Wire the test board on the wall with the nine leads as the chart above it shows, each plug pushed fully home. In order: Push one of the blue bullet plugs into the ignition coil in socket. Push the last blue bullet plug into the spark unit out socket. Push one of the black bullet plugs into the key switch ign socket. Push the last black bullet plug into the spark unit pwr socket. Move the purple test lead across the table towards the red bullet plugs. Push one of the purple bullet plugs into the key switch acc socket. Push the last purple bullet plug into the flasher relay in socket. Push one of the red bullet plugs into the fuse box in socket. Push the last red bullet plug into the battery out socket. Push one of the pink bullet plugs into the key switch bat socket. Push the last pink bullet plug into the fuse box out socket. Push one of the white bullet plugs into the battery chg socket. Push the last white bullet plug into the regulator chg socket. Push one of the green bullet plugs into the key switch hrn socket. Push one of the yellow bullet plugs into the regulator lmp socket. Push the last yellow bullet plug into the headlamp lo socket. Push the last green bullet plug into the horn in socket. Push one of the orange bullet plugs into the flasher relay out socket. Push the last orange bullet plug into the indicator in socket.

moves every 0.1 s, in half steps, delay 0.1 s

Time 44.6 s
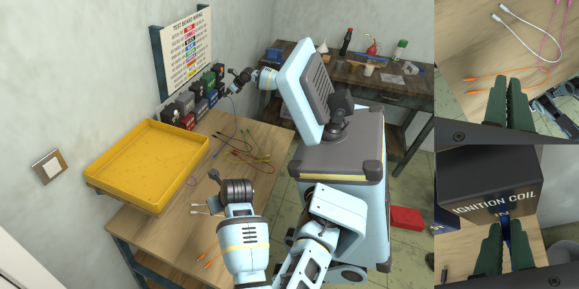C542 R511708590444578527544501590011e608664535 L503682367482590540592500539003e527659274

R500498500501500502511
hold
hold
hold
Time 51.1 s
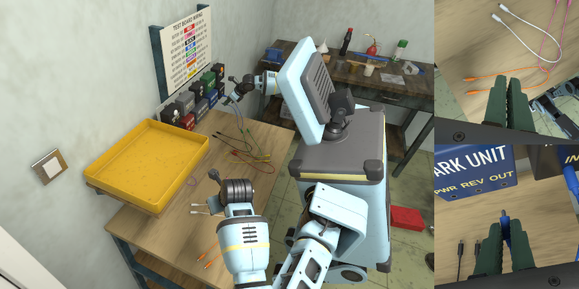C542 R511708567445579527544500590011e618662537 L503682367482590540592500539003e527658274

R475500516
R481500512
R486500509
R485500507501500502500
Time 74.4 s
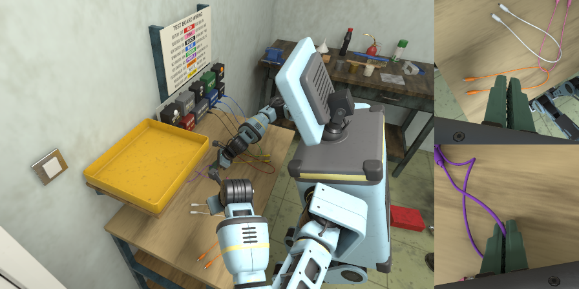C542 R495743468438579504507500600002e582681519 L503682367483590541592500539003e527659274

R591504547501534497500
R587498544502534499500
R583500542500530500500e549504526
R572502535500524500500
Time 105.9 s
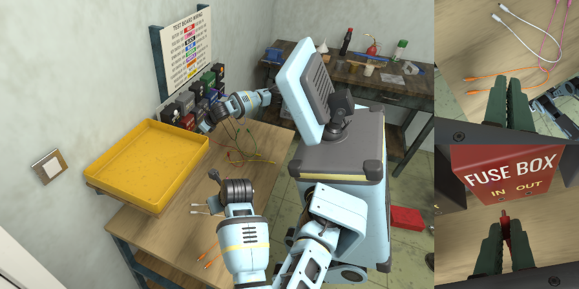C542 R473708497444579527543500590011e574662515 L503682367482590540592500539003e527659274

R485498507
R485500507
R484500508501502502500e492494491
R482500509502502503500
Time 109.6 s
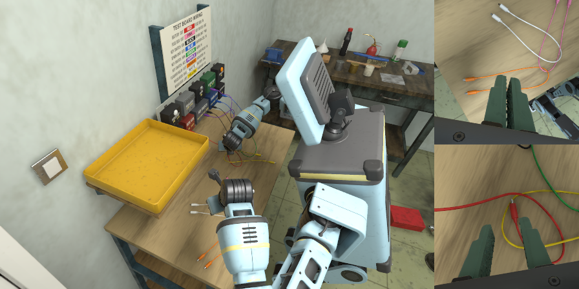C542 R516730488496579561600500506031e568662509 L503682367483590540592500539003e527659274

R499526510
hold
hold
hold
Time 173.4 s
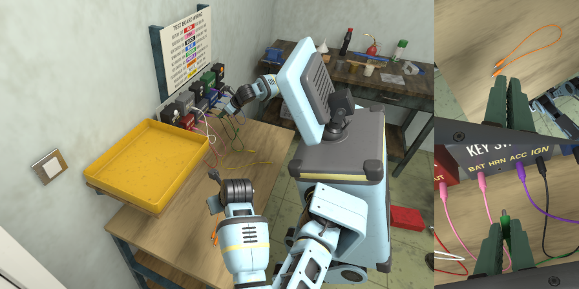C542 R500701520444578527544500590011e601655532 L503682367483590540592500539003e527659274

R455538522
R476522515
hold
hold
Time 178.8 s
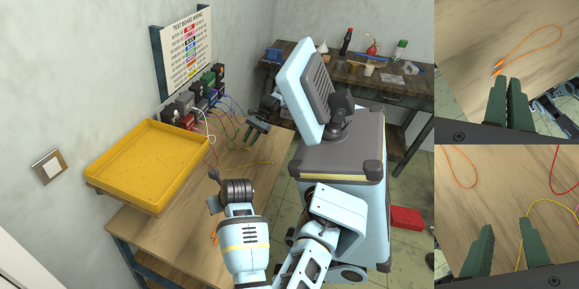C542 R539705471456579456428500570031e627659538 L503682367482590541592500539003e527658274

R571520451500428500500
R568522462500428500500e483510499
R566522470500428500500
R561520480500426500500
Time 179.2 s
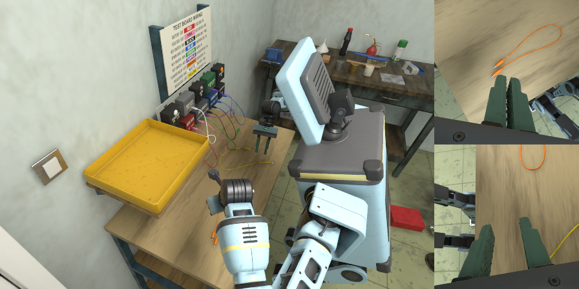C542 R556710459489579439402500518031e624662538 L503682367482590540592500539003e527658274

R553520490500426500500
R544522503503428501500e456506495
R539522513503428501500
R528522522500428500500
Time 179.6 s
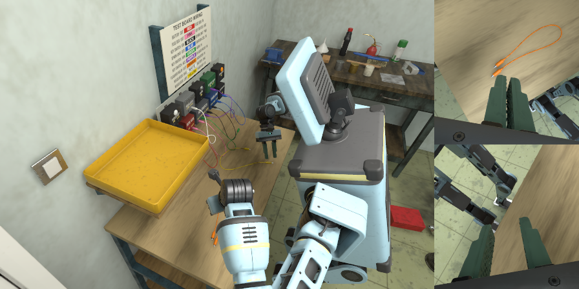C542 R567715458522579443406500465031e615665537 L503682367483590540592500539003e527659274

R518522531500428500500
R505522542501428502500e441504481
R492522550501428502500e436500477
R475524558501428502500e433502473
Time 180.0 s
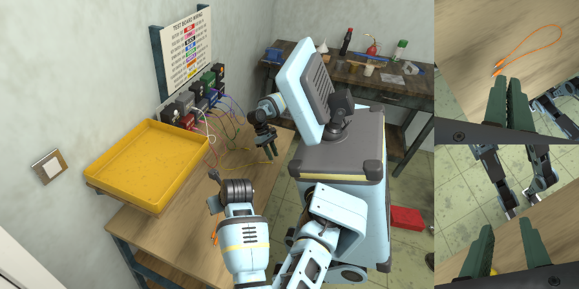C542 R570719464545579458433500426031e606667534 L503682367482590540592500539003e527659274

R465528565501428502500e437508471
R458534564501434502500e441502471
R459542559502444499500e447492472
R480548539503466501500e470500483
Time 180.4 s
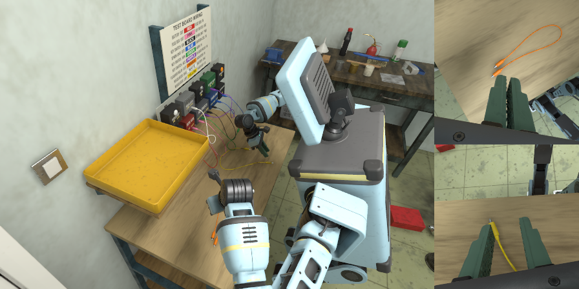C542 R563726479561579489483500402031e590667527 L503682367482590540592500539003e527659274

R502548515501486502500e495512496
R511532502
R504512500
hold
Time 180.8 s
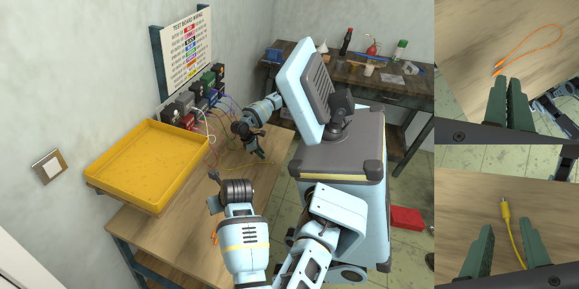C542 R562734482562579496494500400031e590669527 L503682367482590540592500539003e527658274

hold
hold
hold
R510514501500500500494
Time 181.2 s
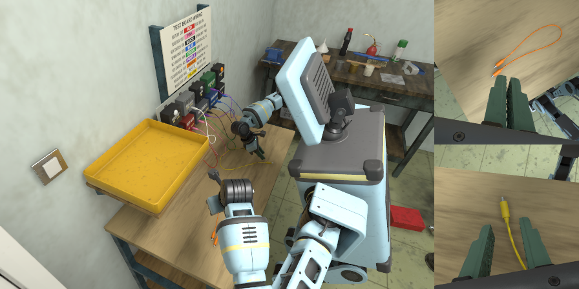C542 R562734482561579496493500400031e590669527 L503682367482590540592500539003e527658274

R521528503
R528538503
R529540501
R524534501
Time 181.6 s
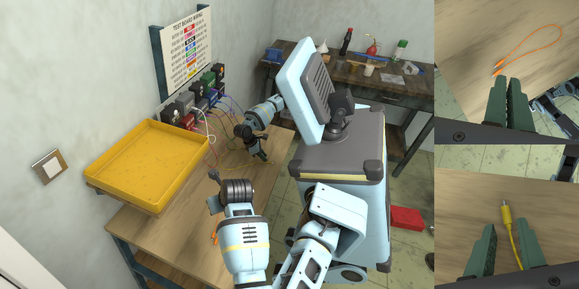C542 R567741483561579496493500400025e593672528 L503682367482590540592500539003e527658274

R519526500
R515520498
R513516499500498500475
R507508500
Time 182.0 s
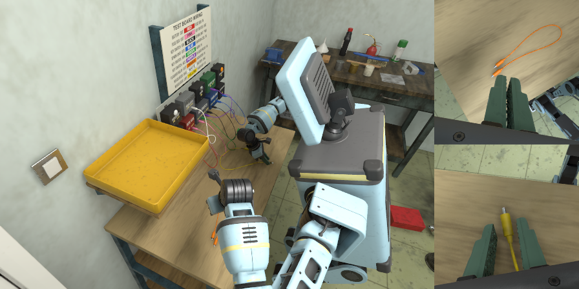C542 R571745482561579496494500400019e595675529 L503682367482590540592500539003e527658274

R503502501500500500500
R500500500
R500496500
R503476498e503482505
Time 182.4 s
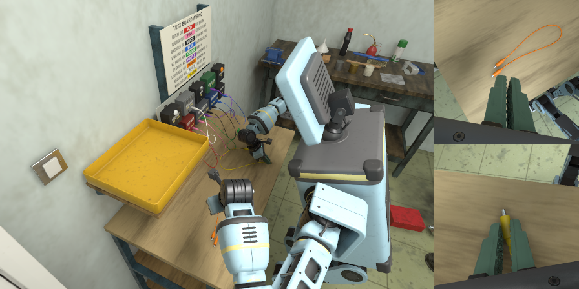C542 R571745482561579496494500400010e595675529 L503682367482590540592500539003e527658274

R506450491500502500500e504470507
R494420475499512498500e502462506
R479400459500522496500e490462499
R466396446498532494500e477460491
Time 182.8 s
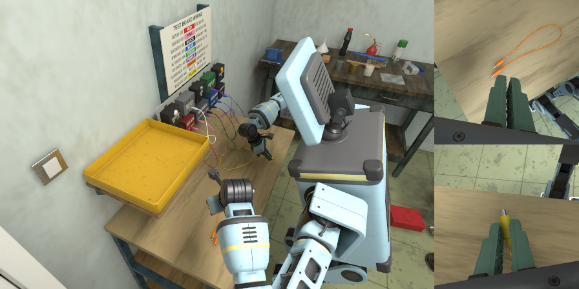C542 R571733479561579492488500401010e596670530 L503682367482590540592500539003e527659274

R457398440497538492500e473460487
R450402439497542492500e472460485
R449404438496542493500e473462484
R448404436497544495500e474460481
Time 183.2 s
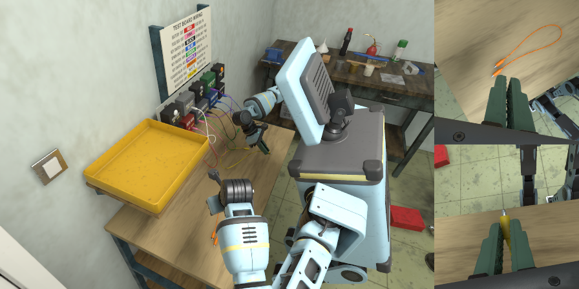C542 R561712467560576475461500408010e590661527 L503682367483590540592500539003e527659274

R445404435497546495500e476458480
R443406437494546494500e478460481
R443406439494546494500
R441406440494546494500
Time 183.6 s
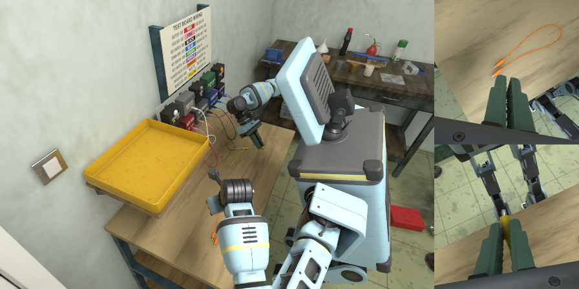C542 R549691453551572454433500426010e585652523 L503682367483590540592500539003e527659274

R438406440492548495500e485462481
R436406441493548497500e487472482
R438406442493548497500e478492481
R436408444492546495500e473498477
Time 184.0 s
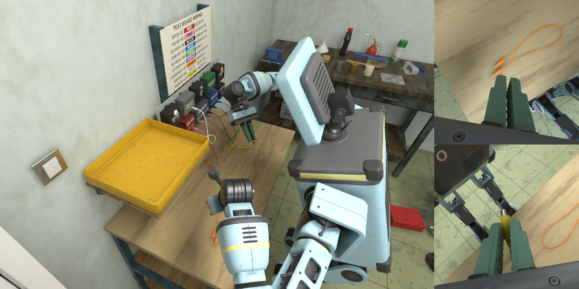C542 R534668439531568434410500457010e580645518 L503682367483590540592500539003e527659274

R435406446492546498500e474488474
R434404447493546500500e480470472
R434406447492548498500e484454467
R433402450493546500500e485456465
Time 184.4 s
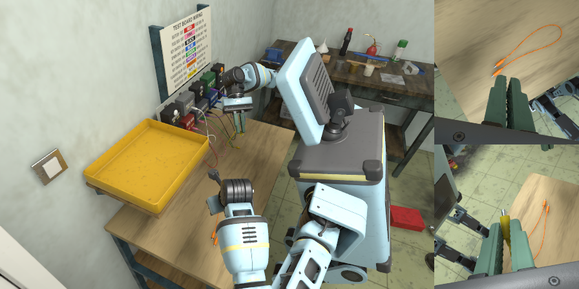C542 R520648427508564424400500490010e575639511 L503681367482590540592500539003e527659274

R432406453493544500500
R431406454492544503500
R431404454492544503500
R436408458494540502500e496434441
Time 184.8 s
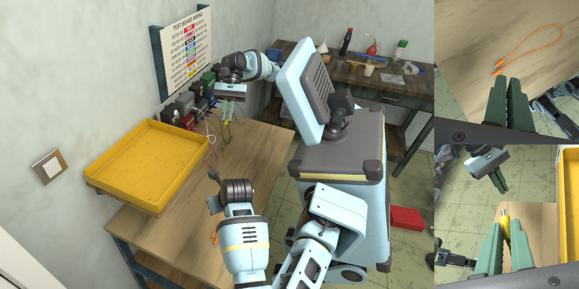C542 R505628417482560422403500523010e572628501 L503682367483590540592500539003e527659274

R443414463495536503500e500436441
R453432471495528503500e500452448
R466450479497520502500
R480474491498512501500
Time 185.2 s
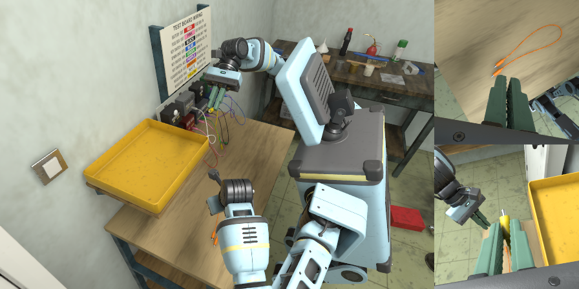C542 R495613411466558426409500542010e571617489 L503682367483590540592500539003e527659274

hold
hold
hold
hold
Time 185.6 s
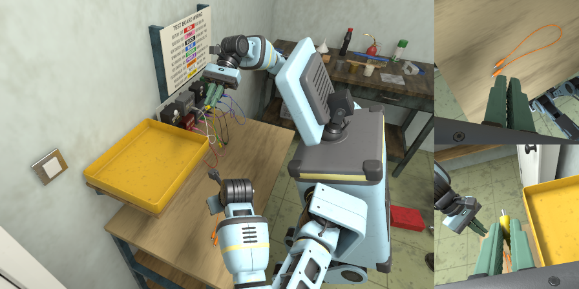C542 R494612411464557427410500544010e571616489 L503682367482590540592500539003e527659274

hold
hold
R502498503
R512492523
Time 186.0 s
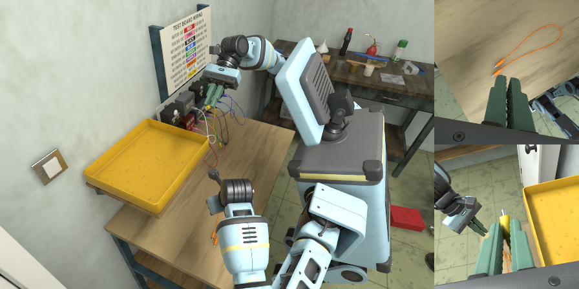C542 R494612411464557427410500544010e571616489 L503682367482590540592500539003e527659274

R526486548
R542476578e538498556
R555470598e544504567
R560464609500502500500e546512568
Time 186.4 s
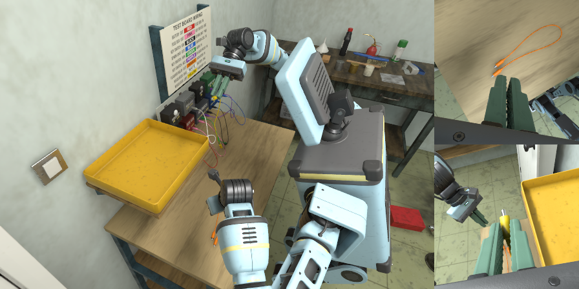C542 R501608423463557427410500545010e576616496 L503682367483590541592500539003e527659274

R558468610e548512562
R560466609502502499500
R558466603
R546472584500502500500
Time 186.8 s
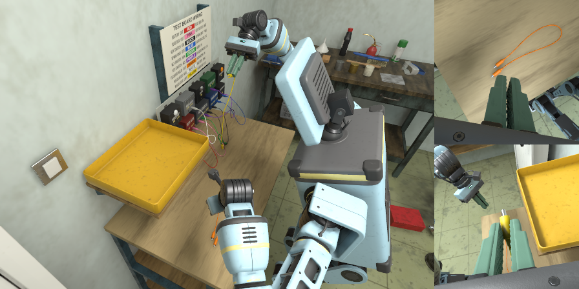C542 R514600446462557427411500546010e587619510 L503682367483590540592500539003e527659274

R530482559e530500521
R515492528
hold
hold
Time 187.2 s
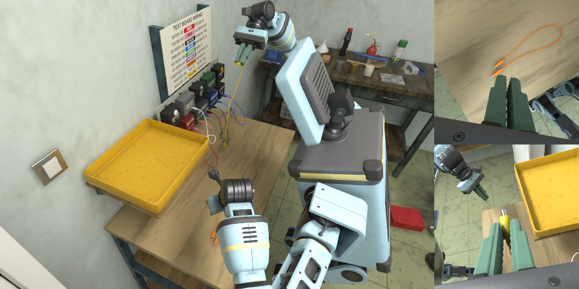C542 R520597457462557428412500547010e593619515 L503682367482590540592500539003e527659274

hold
R498500501
hold
hold
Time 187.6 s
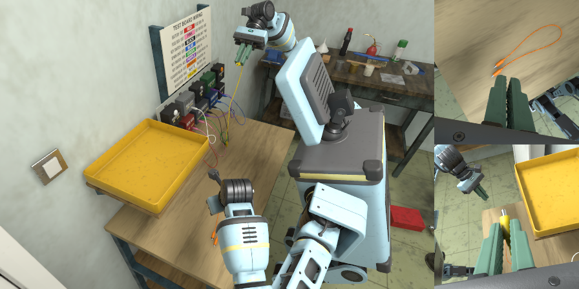C542 R519597457462557428412500547010e593619515 L503682367482590540592500539003e527659274

hold
hold
hold
hold
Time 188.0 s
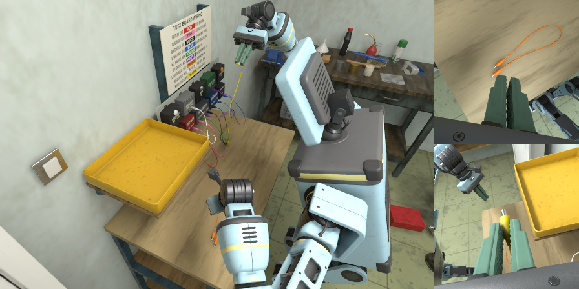C542 R519597457462557428412500547010e593619515 L503682367482590540592500539003e527659274

hold
hold
hold
hold
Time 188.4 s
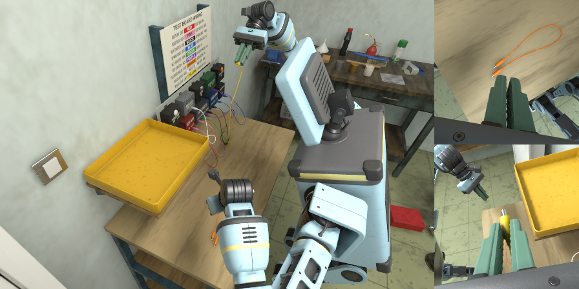C542 R519597457462557428412500547010e593619515 L503682367482590540592500539003e527659274

hold
hold
hold
hold
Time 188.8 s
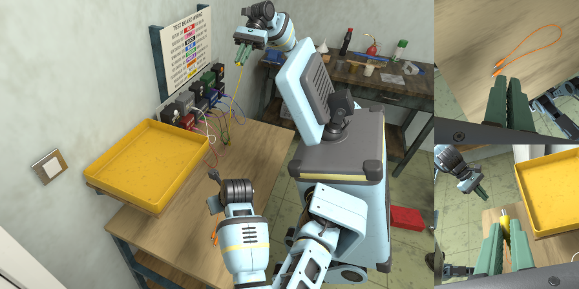C542 R519597457462557428412500547010e593619515 L503682367482590540592500539003e527659274

hold
hold
R491500520
R478496540
R464482559500506500500
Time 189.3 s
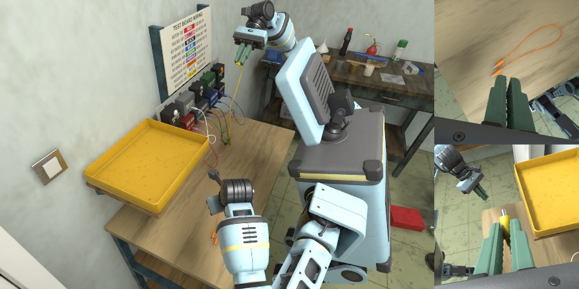C542 R518597459462557428412500547010e592619514 L503682367482590540592500539003e527659274

R458460564500514500500
R465436553500522500500
R473420536500528500500
R482424521503526501500
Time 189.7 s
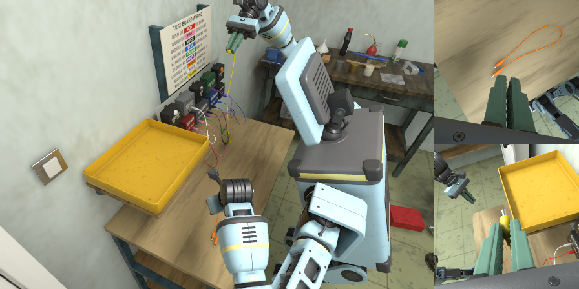C542 R511589470456557431416501554010e588614507 L503682367483590540592500539003e527659274

R488442510503520501500
R492466505
R497488502500504500500
R499498503
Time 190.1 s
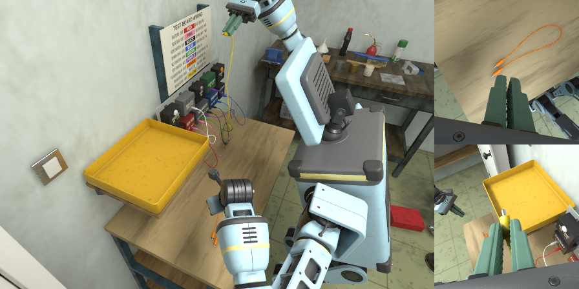C542 R508577473447558438424500565010e585603491 L503682367482590540592500539003e527659274

hold
hold
hold
hold
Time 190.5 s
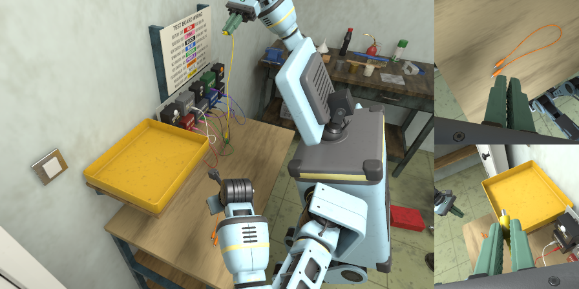C542 R508577474446558438425500566010e585603491 L503682367483590540592500539003e527659274

R499500498
hold
hold
hold
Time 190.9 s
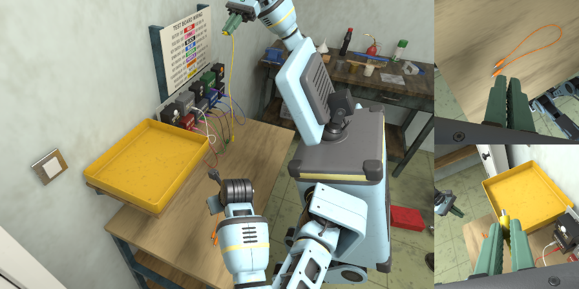C542 R508577474446558438425500566010e585603490 L503682367482590540592500539003e527659274

hold
hold
hold
hold
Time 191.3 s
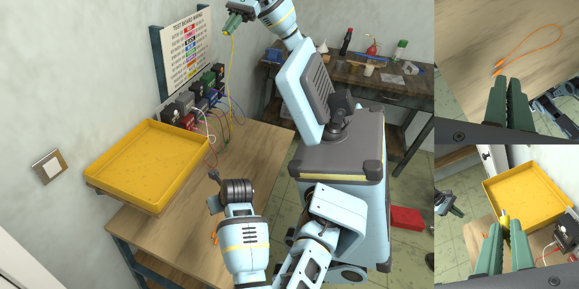C542 R508577474446558438425500566010e585603490 L503682367482590540592500539003e527659274

hold
hold
hold
hold
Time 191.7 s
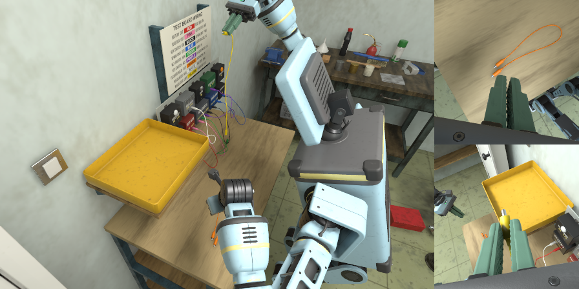C542 R508577474446558438425500566010e585603490 L503682367482590540592500539003e527659274

hold
hold
hold
hold
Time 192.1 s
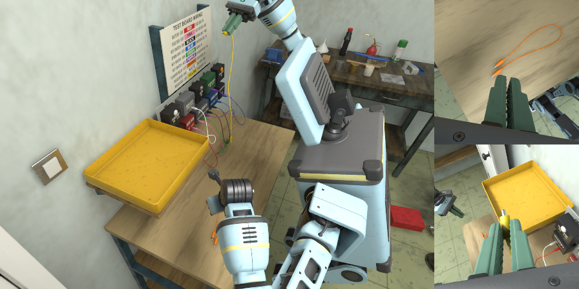C542 R508577474446558438425500566010e585603490 L503682367482590540592500539003e527659274

hold
hold
hold
hold
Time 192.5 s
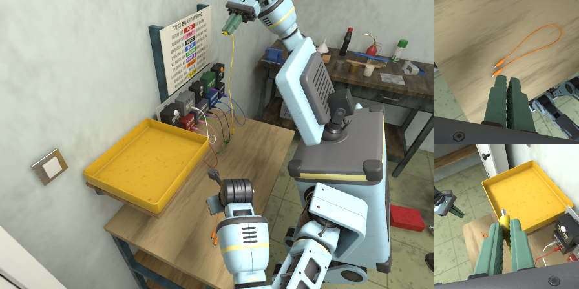C542 R508577474446558438425500566010e585603490 L503682367482590540592500539003e527659274

hold
hold
hold
hold
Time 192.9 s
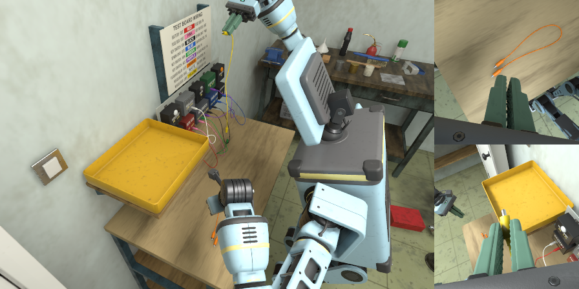C542 R508577474446558438425500566010e585603490 L503682367482590540592500539003e527659274

hold
hold
hold
hold
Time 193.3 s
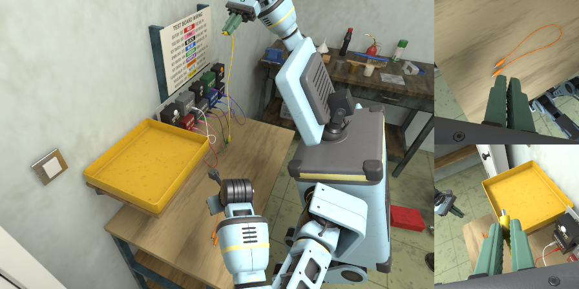C542 R508577474446558438425500566010e585603490 L503682367482590540592500539003e527659274

R502508480
R501518461e525520558
R501532442e520530561
R503542427e510536553
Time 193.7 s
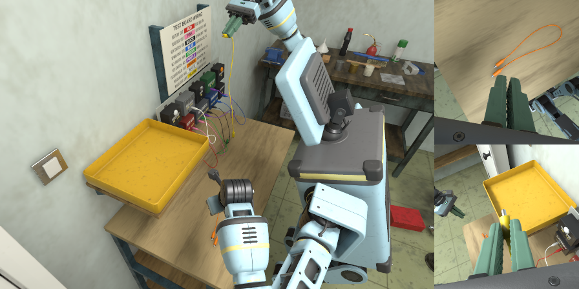C542 R508579469446558439425500566010e587605496 L503682367483590540592500539003e527659274

R501552416e505536544
R500562410e503530534
R500574410e498528527
R497586417e496530524
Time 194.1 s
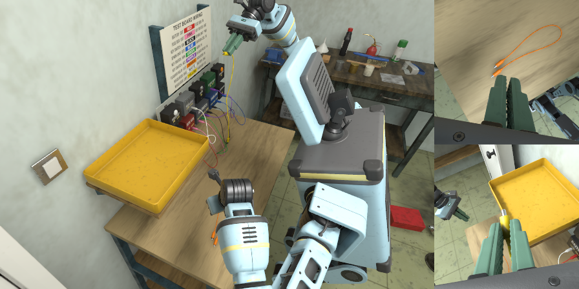C542 R508589453446558439425500566010e589612506 L503682367482590541592500539003e527659274

R492592427499502498500e494528520
R486602445501510497500e497524518
R480608465502520496500e505514516
R476614492506536494500
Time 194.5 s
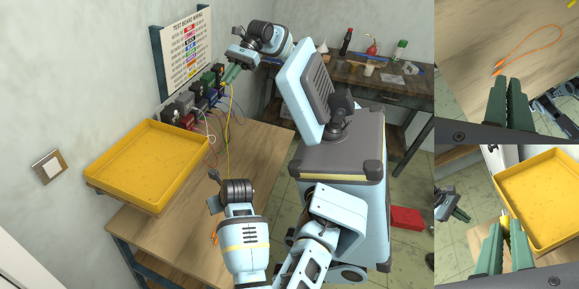C542 R506612436443558442429500570010e589619511 L503682367483590540592500539003e527659274

R475610516506548491500
R472602539507556489500
R471592556506560487500e506486494
R473586569504562488500e496496493
